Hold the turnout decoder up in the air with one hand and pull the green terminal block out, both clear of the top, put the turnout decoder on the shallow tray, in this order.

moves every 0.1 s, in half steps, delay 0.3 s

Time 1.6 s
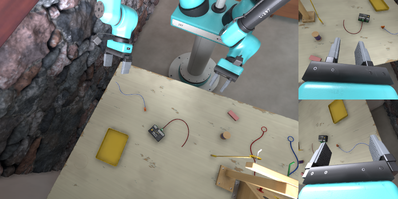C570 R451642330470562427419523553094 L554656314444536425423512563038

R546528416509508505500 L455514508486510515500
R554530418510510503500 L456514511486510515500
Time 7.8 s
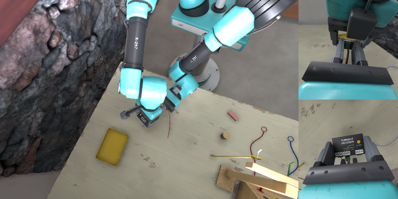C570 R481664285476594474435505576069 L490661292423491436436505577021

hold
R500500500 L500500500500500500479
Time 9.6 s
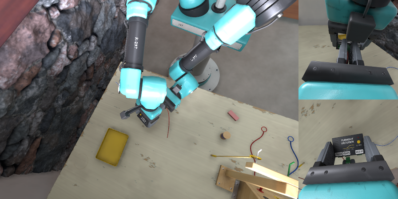C570 R481664285477594475435505576069 L491660293423491436436505576009

hold
hold
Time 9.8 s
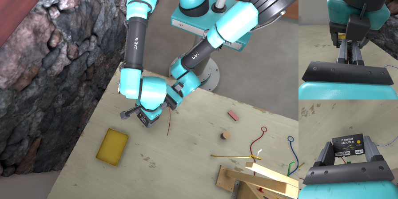C570 R481664285476594474435505576069 L492659294423491436436505576009

R492496493499500502500 L498506496502500497500
R481492486495498504500 L495512490507502492500
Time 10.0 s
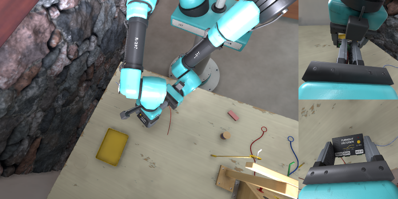C570 R481664285476594474435505576069 L493658295423491436436505576009

R464486474491496506500 L492522479511506486500
R448484462489496510500 L489528472515508479500
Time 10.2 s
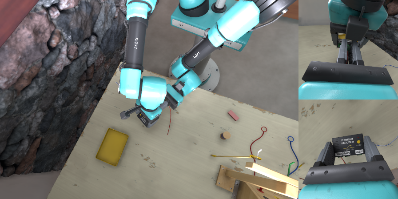C570 R481664285476594474435505576069 L493658295423491436436505576009

R432490454487494513500 L489534468520508475500
R420496451485494517500 L493538465521508473500
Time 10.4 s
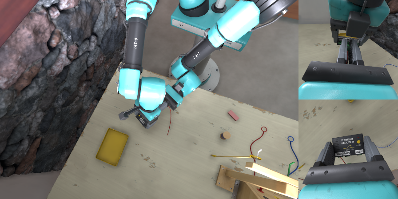C570 R479663284475593473435505576069 L492660294423494437436505577009

R416512454484494518500 L501538468522508471500
R417528459486494519500 L503536472522508471500
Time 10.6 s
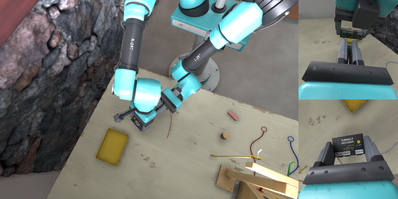C570 R473662280473591469434505575069 L491663291421504439439506579009

R425540466489494519500 L509534473522506471500
R432546473490494517500 L516532474522506471500
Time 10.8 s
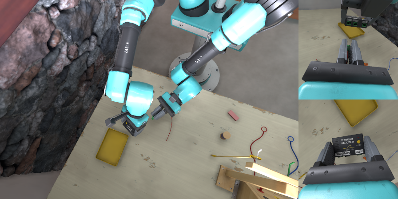C570 R464661275468588464431505573069 L490667287420516442442505581009

R448542482492496514500 L519526476524506472500
R461538488494498510500 L522524478521506473500
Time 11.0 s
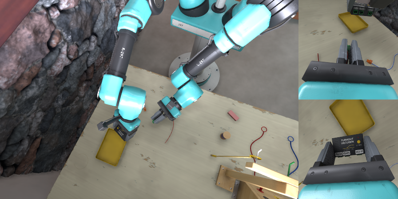C570 R455664270463583459429504571069 L490671284421530446445505584009

R476524493496498507500 L524518484518506478500
R486518496 L521514489515504483500
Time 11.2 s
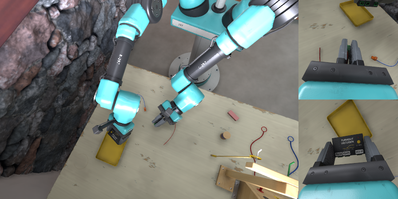C570 R448669267459579455428501569069 L492675281424542451448504585009

R494506499499500502500 L514508492509502489500
L508504495505502491500
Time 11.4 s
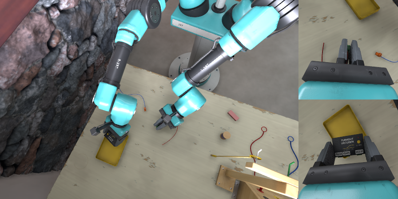C570 R443673266456577453427500568069 L494678278428554457450502587009

hold
hold
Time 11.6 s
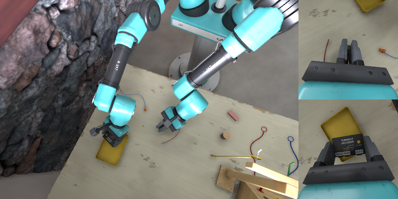C570 R441675266455576452427500568069 L497679277431561461451500587009

hold
R497508493 L500508500
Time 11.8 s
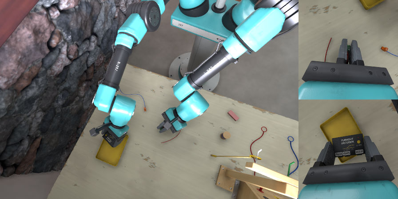C570 R441675266455575452427499568069 L498680276433564463452500588009

R494520487497502501500 L500518500
R490534482 L501526498
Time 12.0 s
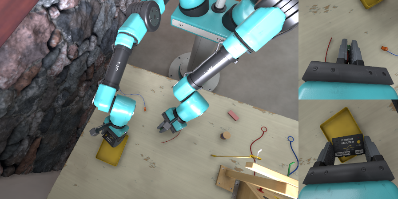C570 R441675266455575452427499568069 L498680276433564464452500588009

R490538482497502501500 L500528500
R495542490 L500526500
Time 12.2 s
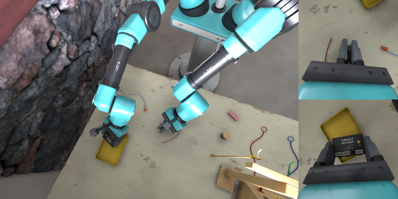C570 R441676265455575452427499568069 L498680276433564463452500588009

R498534496 L502520501500498500500
R498522499 L502512501
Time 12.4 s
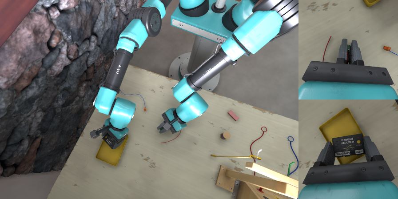C570 R440679263454575452427500569069 L498683276433564464452500588009

R500514500 L500508500
hold
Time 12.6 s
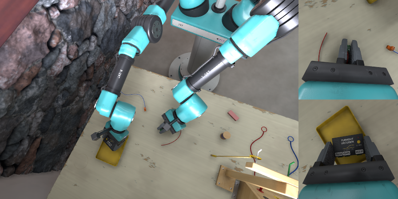C570 R439684262454575452428500569069 L498686276433564464452500588009

R500502500
hold
